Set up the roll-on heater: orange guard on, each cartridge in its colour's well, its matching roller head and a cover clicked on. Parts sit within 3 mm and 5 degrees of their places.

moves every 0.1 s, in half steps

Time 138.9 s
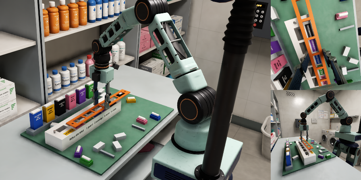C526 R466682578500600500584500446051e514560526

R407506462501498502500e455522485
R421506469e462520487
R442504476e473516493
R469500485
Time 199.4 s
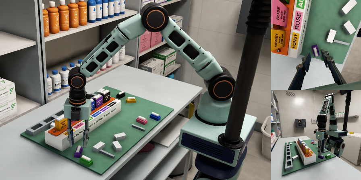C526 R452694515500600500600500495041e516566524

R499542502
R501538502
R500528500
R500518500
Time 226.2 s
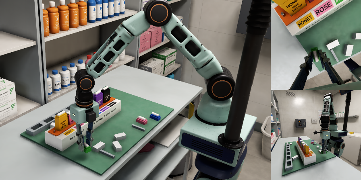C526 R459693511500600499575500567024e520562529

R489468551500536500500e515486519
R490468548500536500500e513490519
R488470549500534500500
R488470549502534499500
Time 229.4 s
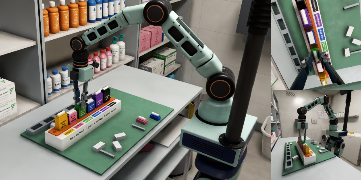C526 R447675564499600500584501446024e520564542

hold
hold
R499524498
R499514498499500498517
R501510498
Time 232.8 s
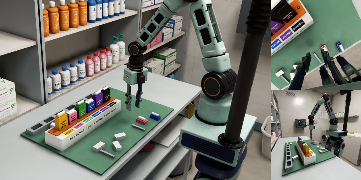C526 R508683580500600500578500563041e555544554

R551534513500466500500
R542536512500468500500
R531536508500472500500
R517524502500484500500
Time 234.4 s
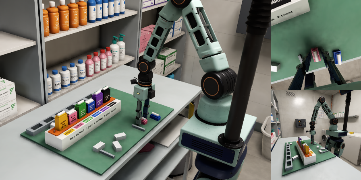C526 R518703583500600500559500581041e549553566

R500498500500500500460
hold
hold
hold
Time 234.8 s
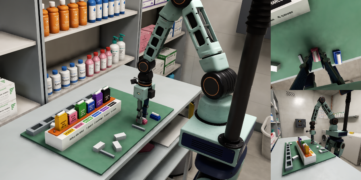C526 R518703583500600500559500581025e549552566

hold
hold
hold
hold
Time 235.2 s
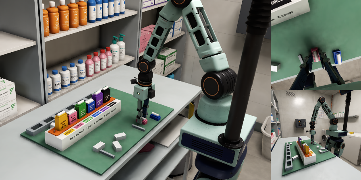C526 R518703583500600500559500581024e549552566

R486480495500490500500
R472460489500480500500
R458452482502472499500
R449454478500468500500
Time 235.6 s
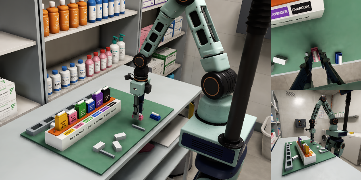C526 R511694580500600500545500589024e551549562

R442454478500466500500
R442456478500464500500
R442460478500464500500
R440460477500466500500
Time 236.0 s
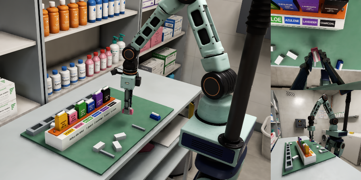C526 R498685575500600501519499598024e552547558

R440460477500466500500
R440462477500466500500
R440464477500466500500
R440466477498466501500
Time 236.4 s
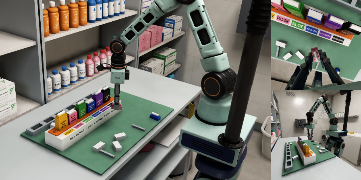C526 R485676570500600501493499600024e550548556

R438464475498466501500
R438466475500466500500e484512508
R438468475501466502500
R438468477501466502500
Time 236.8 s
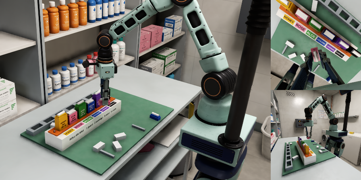C526 R472669564500600500468500595024e545550558

R438470477500466500500
R435472474500466500500
R433476474500466500500
R433480474500466500500
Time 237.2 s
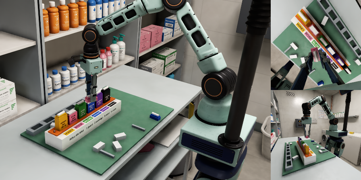C526 R457663559501600500444500583024e538555558

R431486473501466502500
R431494473501466502500
R435508474500466500500
R442524476502466499500
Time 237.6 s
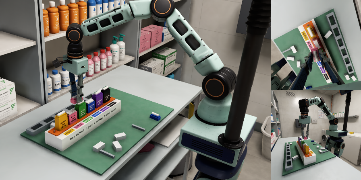C526 R443663553501600501424501565024e527564558

R460538484501470502500
R479542491501476502500
R491528498501486502500
hold
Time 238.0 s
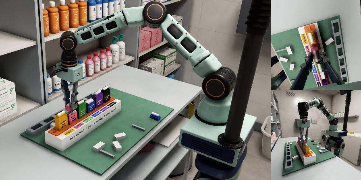C526 R438670551500600501415500553024e521571558

hold
hold
R502508501
R502516501498500499500
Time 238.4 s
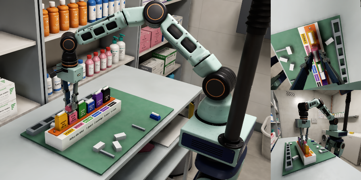C526 R439671551500600501415500553024e521571558

R502520501
R500518500
R500520500
R500526500
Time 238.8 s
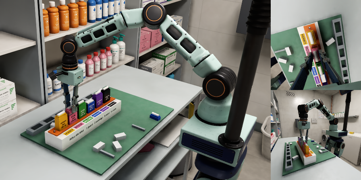C526 R439674551500600500415500553024e520572559

R500536500
R502546499
R502540501501500498500
hold
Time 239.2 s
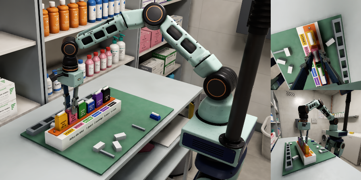C526 R438675551499600501415499553024e519573559

R502538501
hold
R502536501
R502524501
R502514501499500498517
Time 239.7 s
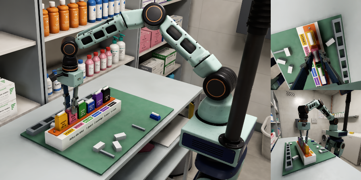C526 R438675551499600500415499553024e519573559

R504510501
hold
R499496498502500499500
hold
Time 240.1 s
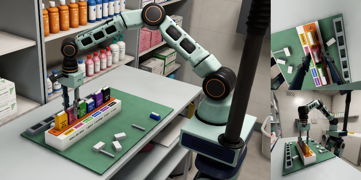C526 R439676551500600501415500553041e519573559

hold
hold
hold
hold
R501472502
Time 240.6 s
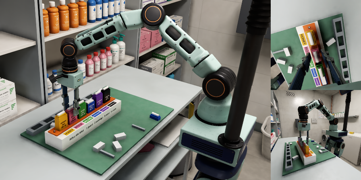C526 R439677551500600501415500553041e519573559

R502446501
R514444505500506500500
R530462511500514500500
R550482524500524500500e543462513
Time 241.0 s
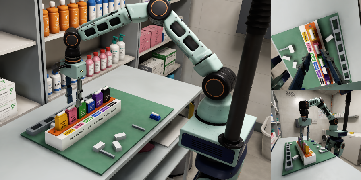C526 R443666553500600501420499559041e524567558

R568498532500532500500
R575506534498536499500
R577510531498538499500
R575512532500536500500
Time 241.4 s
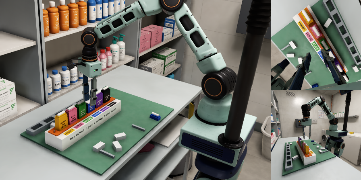C526 R460667560500600500439500579041e536558560

R575512532500536500500
R575514534499536498500
R573516534499534498500
R575516532500536500500
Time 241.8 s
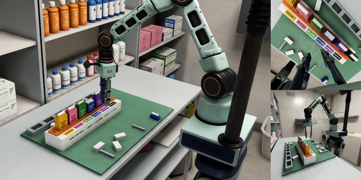C526 R476671568500600500462500593041e546551559

R574516530500536500500
R575516532499536498500
R575518534499536498500
R573518532500536500500
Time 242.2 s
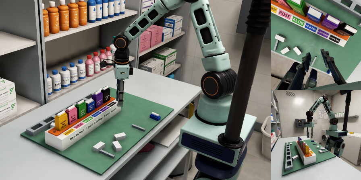C526 R492674575500600500489500599041e554546557

R574518530500536500500
R575520532499536498500
R573520532499536498500
R573522532500536500500
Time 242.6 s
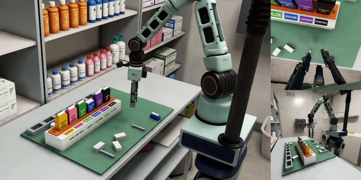C526 R508679582500600500517500598041e561543556

R572522531500534500500
R572524531499534498500
R573528532499536498500
R572532531500536500500
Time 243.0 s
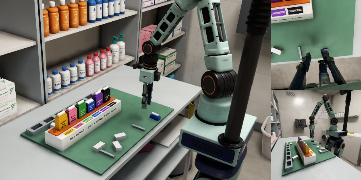C526 R524684589499600499543501590041e565543558

R567534528502536499500
R556536524502532499500
R540536518500526500500
R523524510499514498500
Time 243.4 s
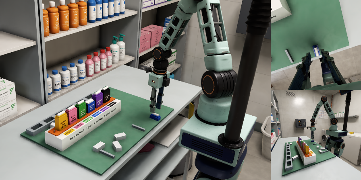C526 R535692594499600499562501578041e566545563

hold
R499500498502500499500
hold
hold
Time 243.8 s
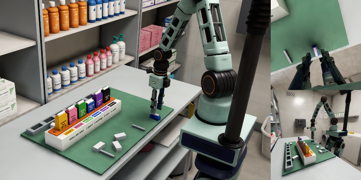C526 R536692593499600500562500578041e565545564

R496516501
R496534501500498500500
R498542501
R500538500
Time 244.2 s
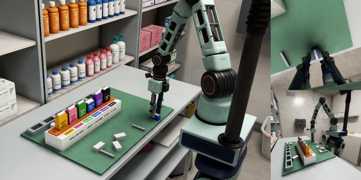C526 R535700594500600500562500579041e562549568

R500528500
R498518501
R500508500
hold
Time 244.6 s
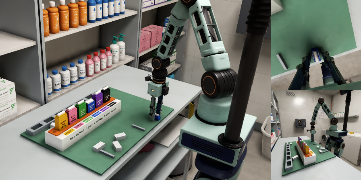C526 R535703594500600500562500579041e559551571

hold
R500500500500500500460
hold
hold
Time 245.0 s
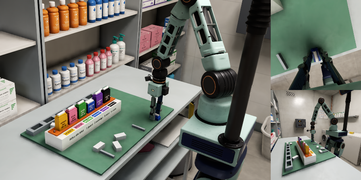C526 R535703594500600500562500579028e559551571

hold
hold
hold
hold
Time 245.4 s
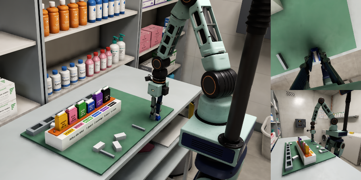C526 R535703594500600500562500579024e559551571

hold
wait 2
R487480497500490500500
R472458495500478500500
R457450493500470500500
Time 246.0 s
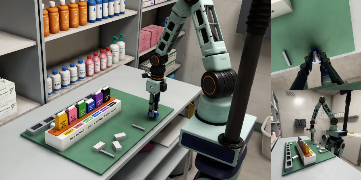C526 R531697593500600500553500585024e561549568

R448454491500468500500
R443456488500466500500e508490483
R443458488500464500500
R443460488500464500500
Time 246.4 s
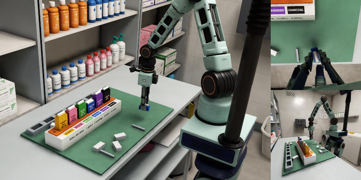C526 R519687590500600501528500596024e562546563

R441460489500466500500
R439460489500466500500
R439462487498464501500
R439464487498464501500
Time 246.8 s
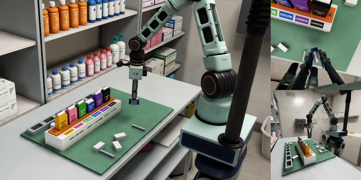C526 R506679588500600500502500600024e561546561

R439464489500466500500
R439464489501466502500
R437466488501466502500
R437468488500464500500
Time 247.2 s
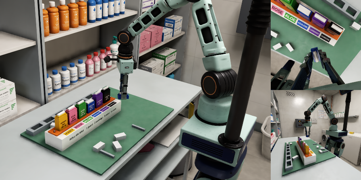C526 R492671585500600500476500597024e558547562

R437468488500464500500
R437470488500466500500
R434472486501466502500
R432476487501464502500
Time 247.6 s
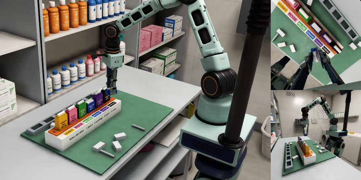C526 R478664582500600500450500587024e553550564

R432478487500466500500
R432484485500466500500
R432494487502466501500
R432508487501466502500
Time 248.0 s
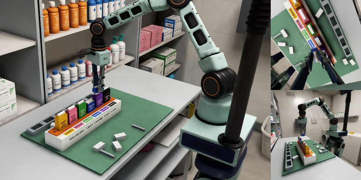C526 R463662579500600501429500571024e544556566

R439524489500466500500
R457538493500468500500
R478542495501474502500
R493526498501486502500
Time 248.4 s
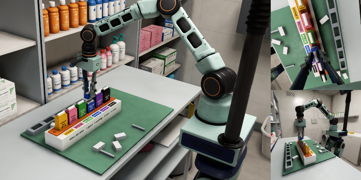C526 R455669578500600500417500555024e535564570

R499510498501496502500
R500502500
hold
hold
hold
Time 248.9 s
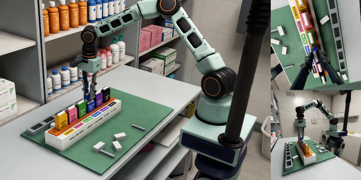C526 R455670577500600501416499554024e535564570

R502508499499500498500
R502516501
R501518502
R500518500
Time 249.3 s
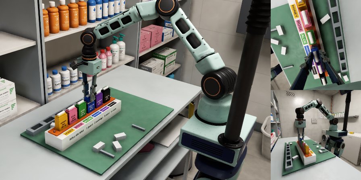C526 R455673578501600500416500554024e534566571

R500520500
R500526500
R500538500
R500548500
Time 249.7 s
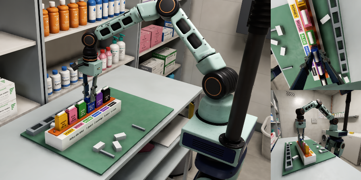C526 R455674578499600499415499553024e534566571

R500548500
hold
hold
R502532501
R502530501
